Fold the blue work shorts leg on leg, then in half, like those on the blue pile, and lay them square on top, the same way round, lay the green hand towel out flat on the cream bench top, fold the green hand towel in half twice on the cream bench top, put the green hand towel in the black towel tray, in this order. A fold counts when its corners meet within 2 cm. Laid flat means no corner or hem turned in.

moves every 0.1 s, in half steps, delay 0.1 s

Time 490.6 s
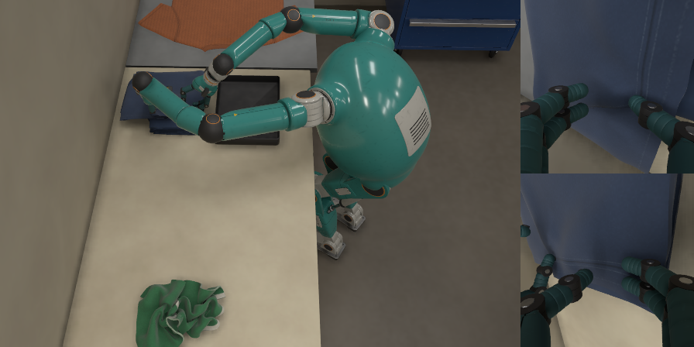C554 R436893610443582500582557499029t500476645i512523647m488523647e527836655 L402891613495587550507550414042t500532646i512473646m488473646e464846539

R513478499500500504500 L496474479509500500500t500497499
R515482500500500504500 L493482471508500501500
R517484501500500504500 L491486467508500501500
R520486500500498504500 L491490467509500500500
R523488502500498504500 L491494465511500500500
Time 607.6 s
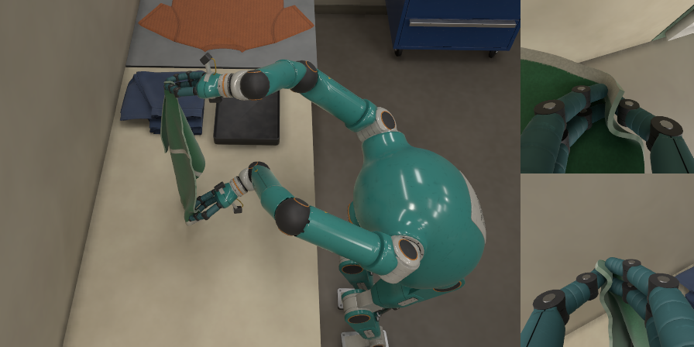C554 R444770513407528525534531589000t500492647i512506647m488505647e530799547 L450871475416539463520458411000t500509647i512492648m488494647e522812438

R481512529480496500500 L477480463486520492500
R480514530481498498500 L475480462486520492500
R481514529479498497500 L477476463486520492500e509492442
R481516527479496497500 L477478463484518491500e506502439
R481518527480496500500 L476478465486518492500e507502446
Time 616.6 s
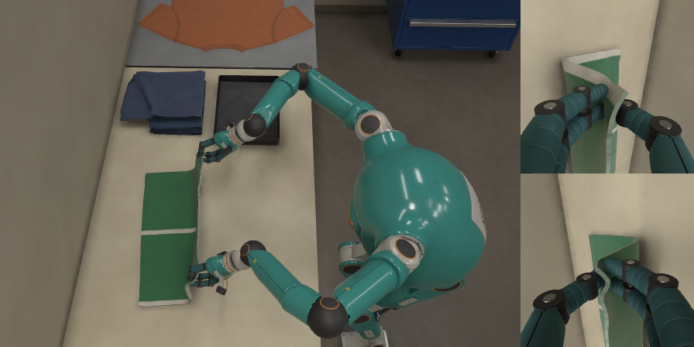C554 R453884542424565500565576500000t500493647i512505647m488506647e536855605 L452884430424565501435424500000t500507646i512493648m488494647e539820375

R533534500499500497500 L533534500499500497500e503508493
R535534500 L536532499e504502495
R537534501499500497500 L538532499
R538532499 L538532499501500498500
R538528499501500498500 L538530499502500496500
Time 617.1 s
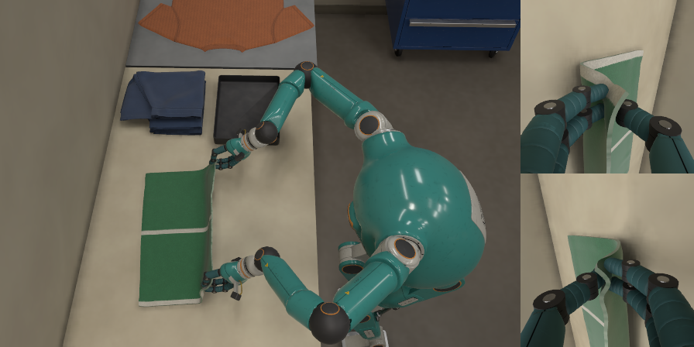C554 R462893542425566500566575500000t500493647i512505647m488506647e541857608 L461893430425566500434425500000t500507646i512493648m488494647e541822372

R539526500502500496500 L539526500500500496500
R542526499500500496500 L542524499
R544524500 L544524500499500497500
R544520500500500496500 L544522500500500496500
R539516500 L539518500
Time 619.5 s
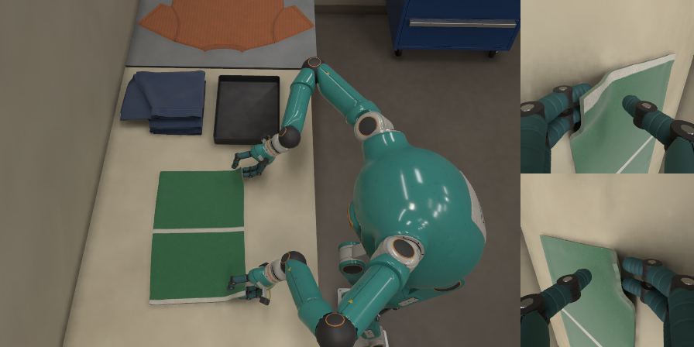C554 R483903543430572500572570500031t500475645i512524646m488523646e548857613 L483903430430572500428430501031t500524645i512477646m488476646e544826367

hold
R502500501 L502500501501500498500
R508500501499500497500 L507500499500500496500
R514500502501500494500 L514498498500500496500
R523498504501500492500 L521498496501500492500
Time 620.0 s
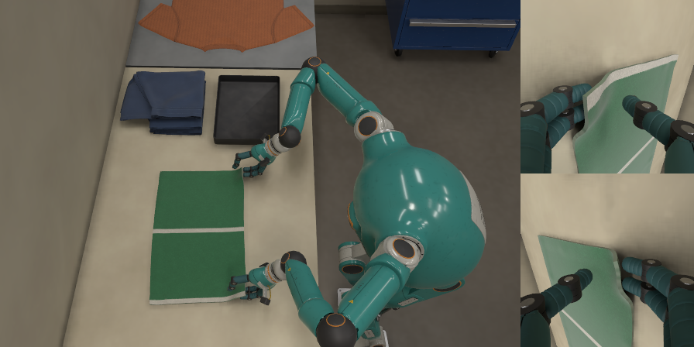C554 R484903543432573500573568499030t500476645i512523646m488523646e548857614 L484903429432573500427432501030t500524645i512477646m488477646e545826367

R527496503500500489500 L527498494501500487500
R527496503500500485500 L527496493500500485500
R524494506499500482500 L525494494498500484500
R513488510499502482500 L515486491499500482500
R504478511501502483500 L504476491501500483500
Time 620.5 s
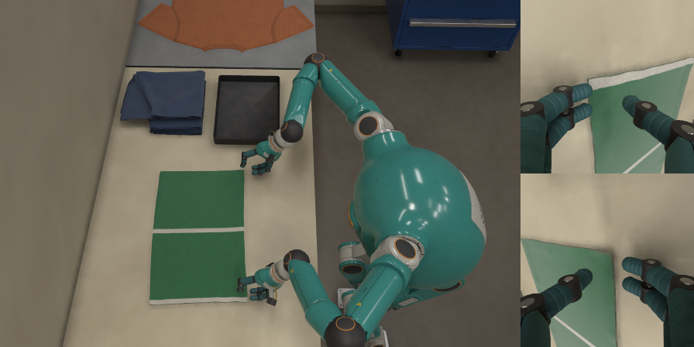C554 R491902544442581500581558500030t500476645i512523646m488523646e550853615 L491902428442581500419442501030t500524645i512477646m488477646e549824365

R499464508500500485500 L497464492500500485500
R494456508499500487500 L495456491499500487500
R494452508500500489500 L494452493499500487500
R495452506500500489500e496474494 L493452492499500488500e508496497
R493452506499500487500 L492452494500500489500e503502499
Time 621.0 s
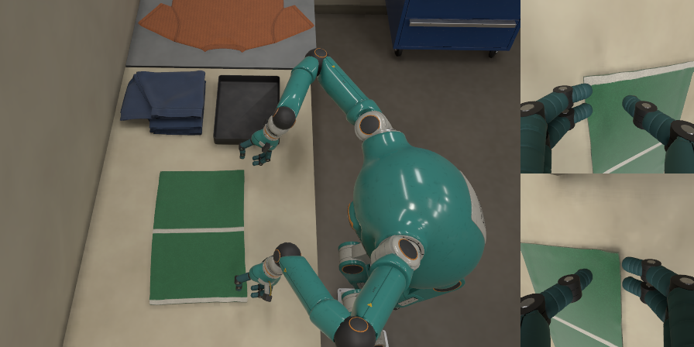C554 R491891546453588500588547499030t500476645i512523646m488523646e550847614 L490891426453588500412453501030t500524645i512477646m488477646e554821363

R489452504500500485500 L491454496500500485500
R481456503500500485500 L483456499498500484500
R473462501500500485500 L473460501498500484500
R467468500500500485500 L464466501500500485500e470496522
R461470500500500485500 L461470500500500485500
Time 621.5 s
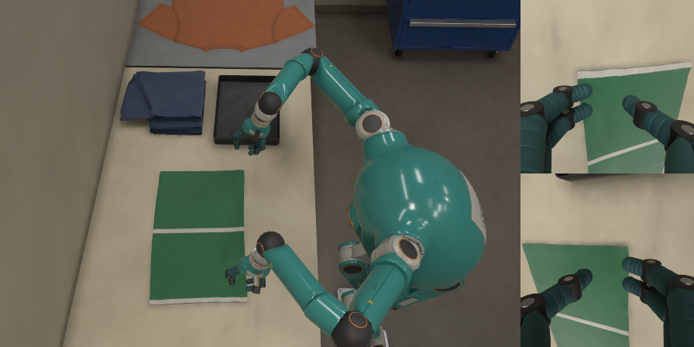C554 R487880547464593500593536499030t500476645i512523646m488523646e544843610 L487880425465594500406465501030t500524645i512477646m488477646e552818366

R456476500501500487500 L458476501499498487500
R454480499500500489500 L455478502500500489500
R453484501500500489500 L452484500500500491500
R452486500500500489500 L452488500500500491500
R450488499500502491500 L451490502500500491500
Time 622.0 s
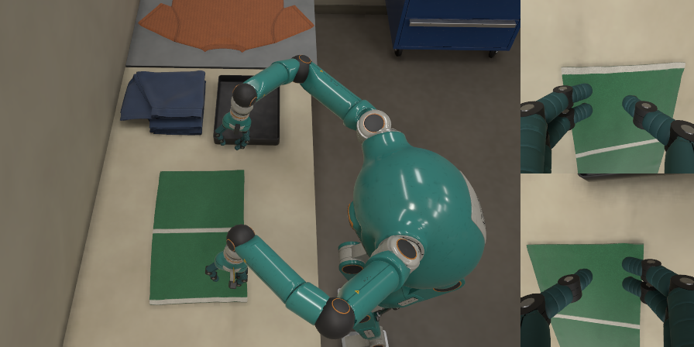C554 R475873547478598500598522500030t500476645i512523646m488523646e534843601 L474873425478597501403478500030t500524645i512477646m488477646e543817373

R452490500501502492500 L452490500500500491500
R456494500501500494500e477484468 L456494500499500493500e470496537
R462498501500500496500e484476473 L462496501501500494500
R473498501502500496500 L471496500500500496500
R480498500501500498500 L480500500
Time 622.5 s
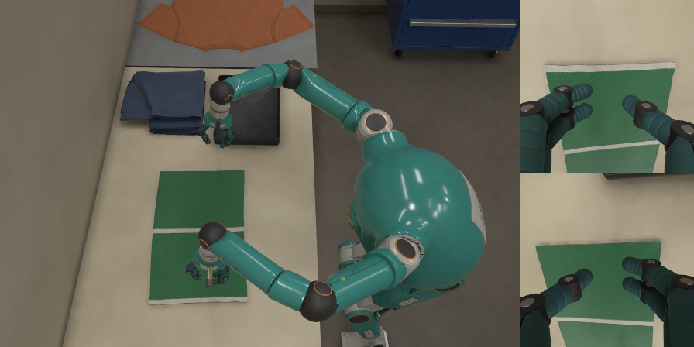C554 R463871547486599500599514499030t500476645i512523646m488523646e526840592 L462871425486599501401486501030t500524645i512477646m488477646e534817384

hold
L497500501500500500500
L500498500
hold
R498502499t500495500i500505500m500505500 L500502500t500505500i500495500m500495500
R496508498501500498500t500491500i500509500m500509500 L497508501t500509500i500491500m500491500
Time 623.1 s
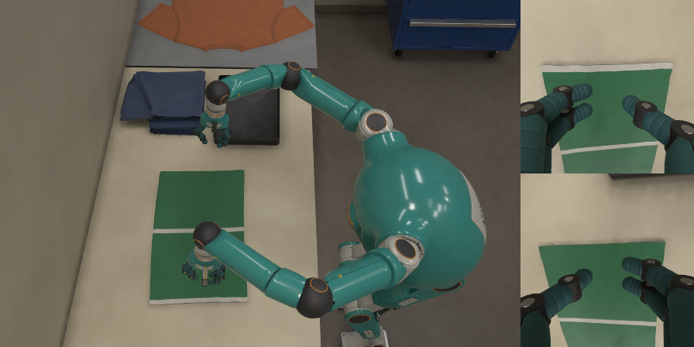C554 R461871547486599500599514499030t500476645i512523646m488523646e525840589 L461871425487599500401486501030t500524645i512477646m488477646e532817386

R494518495 L495518502499498497500
R489530491500498496500 L493530506500498496500
R485540489500498496500 L491538509500498496500
R481548485500498496500 L488548512501498494500
R480554482499498493500 L486554511501498494500
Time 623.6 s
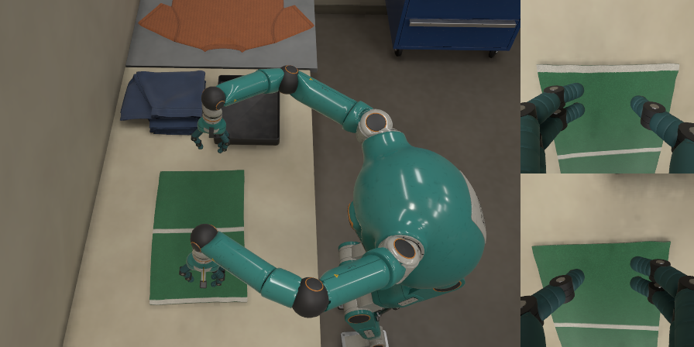C554 R459877546489599500599511500047t500467645i512532646m488532646e523842587 L459877426489599500401489499048t500533645i512468646m488468646e529820387

R480556482499498493500 L486558511501498494500e478522521
R480556482501500494500 L485556513499500493500e478522525
R479556484501498494500 L485556513499500493500e477526527
R479556484501498494500 L486556511500498496500
R481550485501498494500 L489550510500498496500
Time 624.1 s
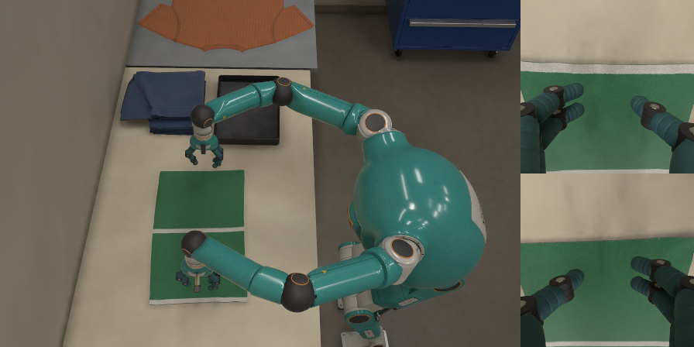C554 R453892541496600500600504502048t500467645i512532646m488532646e518849579 L455892430496600500400496498048t500533645i512468646m488468646e522827394

R484540486 L489540510500498496500
R489532491499500497500 L492532507
R492522494499500497500 L496522505501500498500
R495512496 L498510504501500498500
L500504500
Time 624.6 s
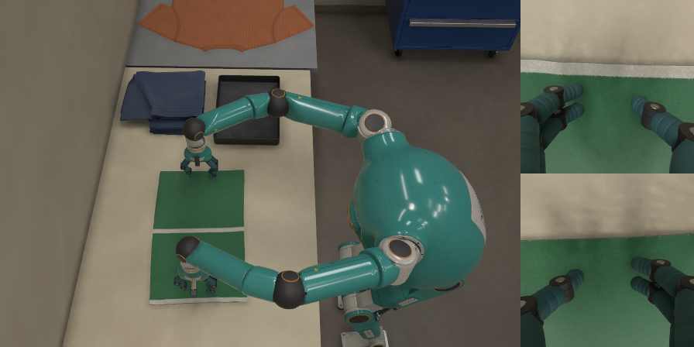C554 R449903537500600500600500503048t500467645i512532646m488532646e515854572 L453903432500600500400500497048t500533645i512468646m488468646e518834398

hold
hold
L500502500
R500508500 L500508500
R502514501 L497514501
R500518500 L497518501
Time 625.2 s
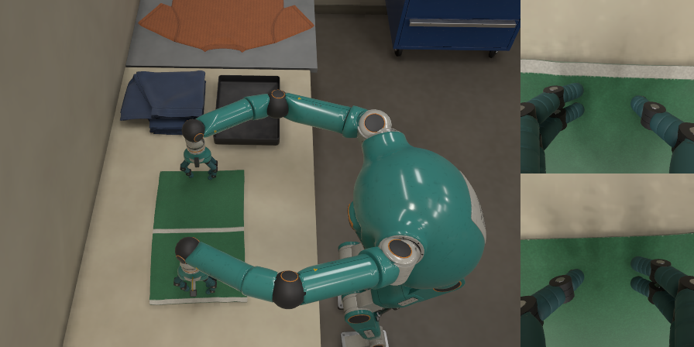C554 R449904537500600500600500503048t500467645i512532646m488532646e515854572 L453904432500600500400500497048t500533645i512468646m488468646e518834398

R500516500 L498518499
R501514498 L498514499
R500510500 L500508500
R500508500 L500506500
R500508500 L500508500
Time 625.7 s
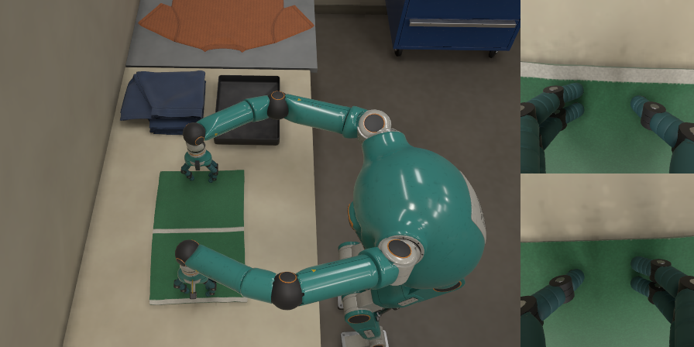C554 R449908537500600500600500503048t500467645i512532646m488532646e515856572 L452908432500600500400500497048t500533645i512468646m488468646e517836399

L500508500
R500508500m500500501 L500508500t500500501
Lm500499501
Ri500500501 Li500500501
hold
Rt500499501
R500510500 L500510500
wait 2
Rt500505500i500495500m500495500 Lt500494500i500506500m500505500
R500508500
Rt500506500i500495500m500495500 L500508500m500505500
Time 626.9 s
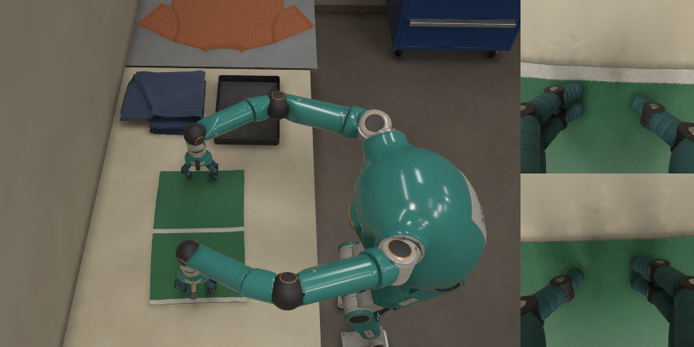C554 R449908537500600500600500503047t500467646i512531647m488532647e515856572 L452908432500600500400500497047t500533646i512468647m488469647e517837399

Rt500506500i500495500m500495500 Lt500494500i500506500m500505500
Rt500506500i500495500m500495500 Lt500494500i500506500m500505500
Rt500506500i500495500m500495500 Lt500494500m500505500
Rt500506500i500495500m500495500 Lt500494500i500506500m500505500
Rt500506500i500495500m500495500 Lt500494500i500506500m500505500
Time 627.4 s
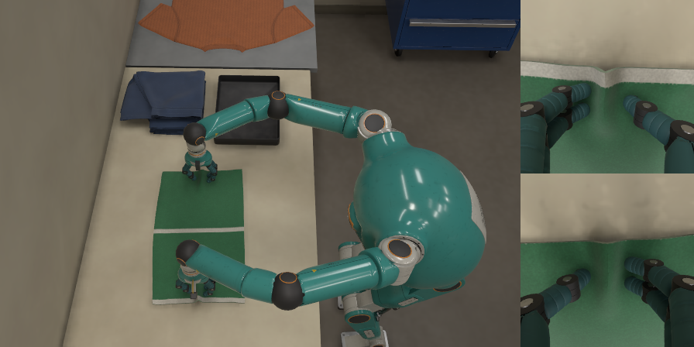C554 R449908537500600500600500503034t500474646i512525647m488525647e515856572 L452908432500600500400500497033t500525646i512476647m488474647e517837399

Rt500506500i500495500m500495500 Lt500494500m500505500
Rt500506500i500495500m500495500 Lt500494500i500506500m500505500
Rt500506500i500495500m500495500 Lt500495500i500505500m500505500
Rt500506500i500495500m500495500 Lt500495500i500505500m500505500
Rt500506500i500495500m500495500 Lt500495500i500505500m500505500
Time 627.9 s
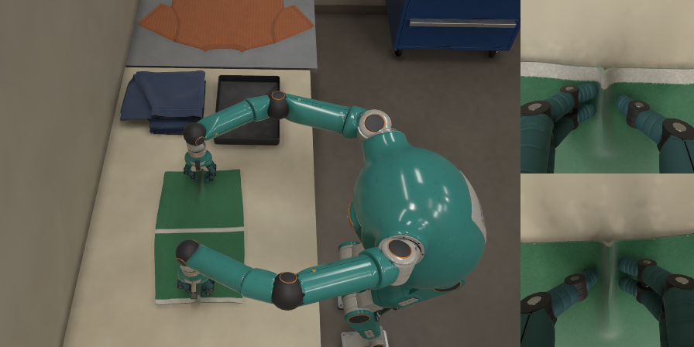C554 R449908537500600500600500503019t500483646i512518647m488519647e515856572 L452908432500600500400500497017t500517646i512483647m488481647e517837399

Rt500505500i500495500m500495500 Lt500495500i500505500m500505500
Rt500505500i500495500m500495500 Lt500495500i500505500m500505500
R499510502t500505500i500495500m500494500 Lt500495500i500505500m500505500
Rt500506500i500495500m500494500 Lt500494500i500506500m500505500
R499508502t500501500i500495500m500494500 Lt500499500i500506500m500506500
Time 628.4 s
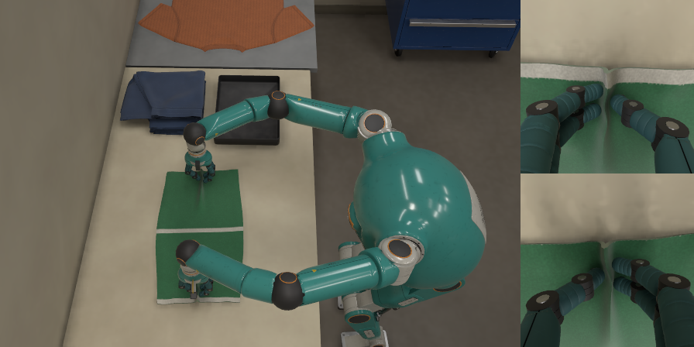C554 R449908537500600500600500503007t500489646i512513647m488513647e515856572 L452908432500600500400500497007t500512646i512488647m488487647e517837399

Ri500494500m500493499 Lt500500499i500507499
Rt500500499i500494500m500492499 Li500508499m500507500
Ri500494499m500492499 L498510499i500503499m500507499
Ri500493499m500492499 Lm500508499
Ri500493499m500497499 Lm500508499
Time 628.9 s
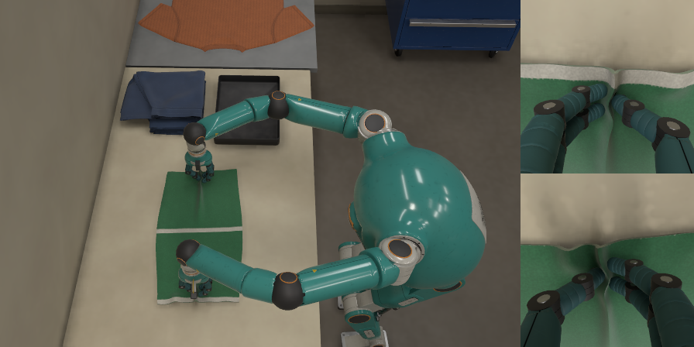C554 R449907537500600500600500503002t500488646i512508647m488508648e515856572 L452908432500600500400500497005t500514646i512492648m488491648e517837399

Ri500493499 L498508499t500494498i500506498m500505498
Rt500508497i500495497m500492497 Lt500489495i500510496m500508495
Rt500514494i500491495m500488495 Lt500483492i500515494m500512493
Rt500518491i500488493m500485493 Li500514494m500513494
L498508499t500485493
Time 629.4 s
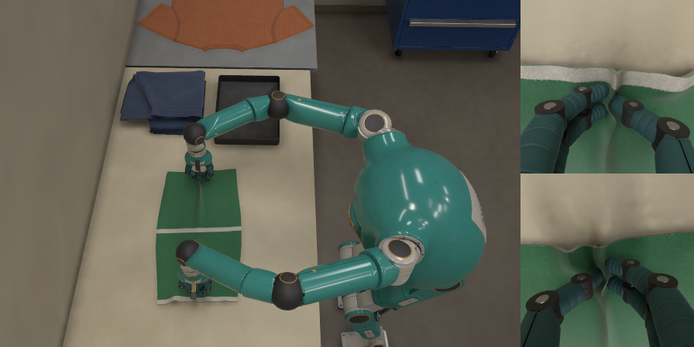C554 R449907537500600500600500503001t500488646i512505648m488506648e515856572 L452908432500600500400500497001t500512645i512494647m488494647e517837399

Rt500517492
hold
hold
L498510499
hold
R499510502 L498508499
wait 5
R499508502
hold
hold
hold
hold
R499510502
hold
hold
hold
R499508502
hold
hold
L498510499
hold
hold
R499504502 L498504499
R499498502502500501500 L498498499499500502500
R499490502 L498490499
R499480502501500503500 L498480499501500503500
R500472500500500504500 L498470499500500504500
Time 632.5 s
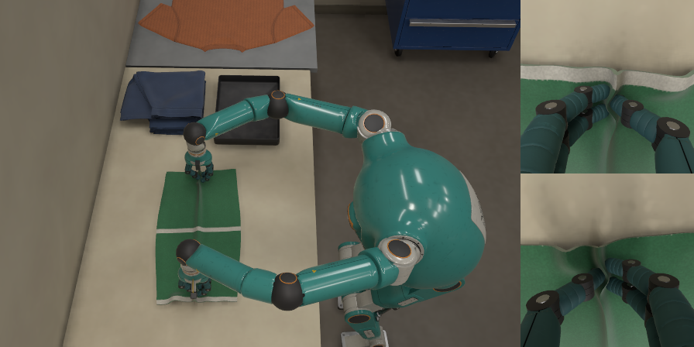C554 R449907537499600500600501503000t500489646i512505647m488505647e515856573 L452907432499600500400499497000t500511645i512495647m488495647e518836398

R498468499500500504500 L501468498500500504500
R498466499500500504500 L498466499500500504500
R498466499500502504500 L498466499500502504500
R500468500500502504500 L498466499499502506500
R498468499499500506500 L496466498499500506500e508478497
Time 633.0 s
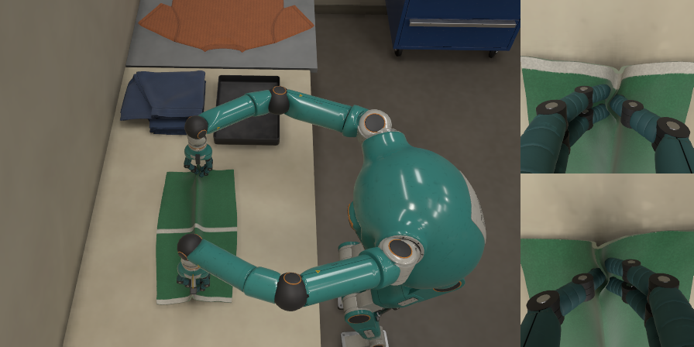C554 R449898537495600501600505502000t500489646i512505647m488505647e516851574 L452898432495600500400495498000t500511645i512495647m488496646e520832396

R497468501499500506500 L497468501499500506500e507478499
R497468501499500506500 L497468501499500506500e511480494
R497468501500502509500 L494468499500502509500
R496466500500502511500 L492468499500502511500
R496468500500500511500 L492470499500502511500
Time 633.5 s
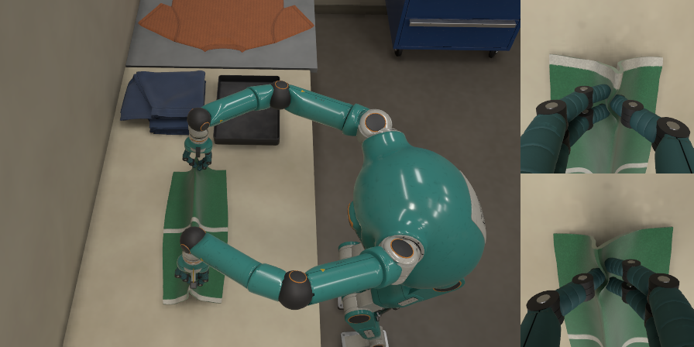C554 R448889537488599500599512502000t500489646i512505647m488505647e517847576 L450889432488599500401488498000t500511645i512495647m488496646e522826395

R494470499500500511500 L489470500500500511500
R491470500500502511500 L487468501500500509500
R491470500500502511500 L485470500502502510500m500510495
R492472499500502511500 L485472500501502512500
R492472499500502509500 L485472500500500511500
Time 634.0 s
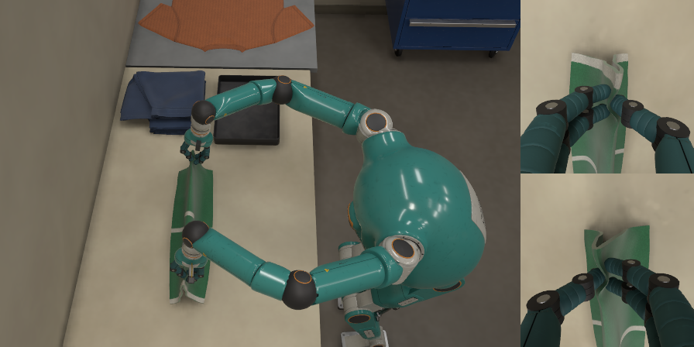C554 R446880537478598500598522500000t500489646i512505647m488505647e518844578 L447880432478598500402478499000t500512645i512496647m488496646e524823393

R491476500500500509500 L485476500499500508500
R491480500500500509500 L487480501499502508500
R493484501 L491484500501502507500e504488502
R496488500500500504500 L494488499500500504500
hold
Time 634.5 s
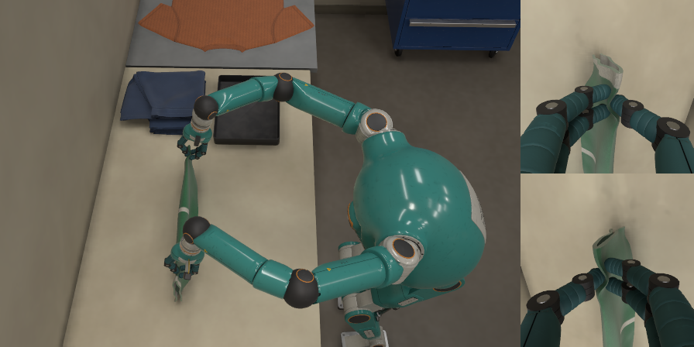C554 R443874537471596500596529500000t500489646i512505647m488505647e518841578 L443874432470595500405470500000t500512645i512496647m488496646e525821394

hold
hold
R500500500
L500500500
hold
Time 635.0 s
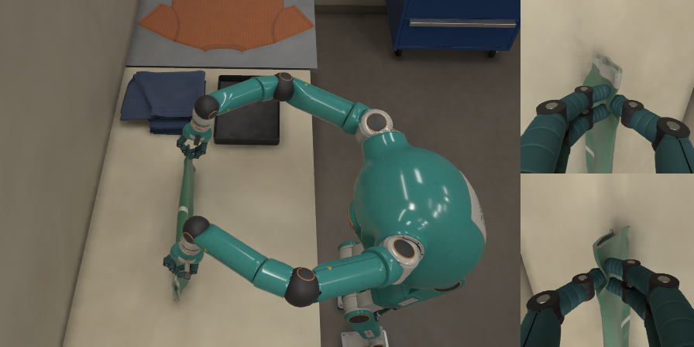C554 R443873537469595501595531500000t500489646i512505647m488505647e519841579 L443873431469595500405469500000t500512645i512496647m488496646e525821394

hold
hold
hold
hold
hold
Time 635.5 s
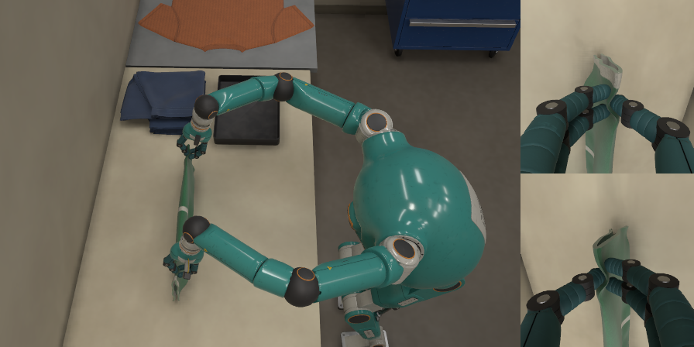C554 R443873537469595501595531500000t500489646i512505647m488505647e519841579 L443873431469595500405469500000t500512645i512496647m488496646e525821394

hold
hold
hold
hold
hold
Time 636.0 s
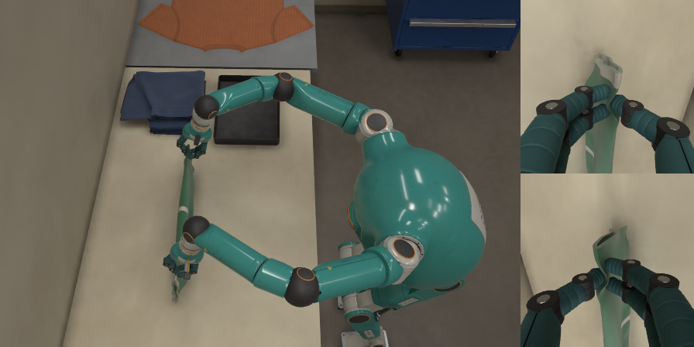C554 R443873537469595501595531500000t500489646i512505647m488505647e519841579 L443873432469595500405469500000t500512645i512496647m488496646e525821394

hold
hold
hold
hold
hold
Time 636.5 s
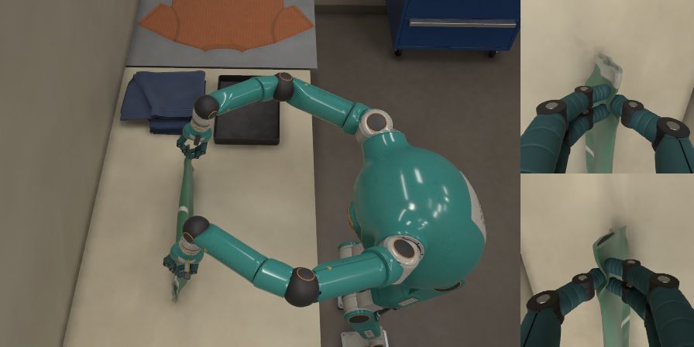C554 R443873537469595501595531500000t500489646i512505646m488505647e519841579 L443873431469595500405469500000t500512645i512496647m488496646e525821394

hold
hold
R506500501499500502500 L506502501501500503500
R513502501500500504500 L513502499502500505500
R520504500500502509500 L521502498500500509500
